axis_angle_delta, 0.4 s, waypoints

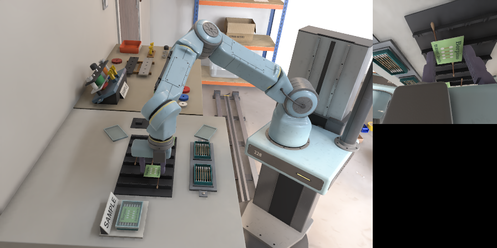R 598 -146 55, 0 0 -100, 64 -77 0, 45. Camera 1060 328 639, -64 -54 -54, -67 74 5

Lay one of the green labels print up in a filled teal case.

position: -7.4 5.8 0.0; rotation: 0.16 0.13 0.98 0.5; gripper: 4.4
